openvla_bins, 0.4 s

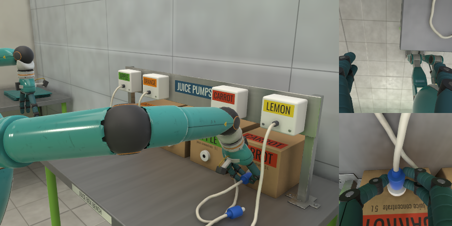R 227 190 880, 38 73 57, -68 -20 71, 20, tips 0 -17 144, 12 19 147, -12 19 146. L -564 3 1211, -1 96 27, 66 21 -72, 126, tips 0 75 145, 12 -74 147, -12 -74 147. Base. Camera 469, 1 -96 -27

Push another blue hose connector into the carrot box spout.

131 128 130 128 128 128 10 128 128 128 128 128 128 128 128 128 128 128 128 128 128 128 255 128 128 128 128 128 128 128 128 128 128 128 128
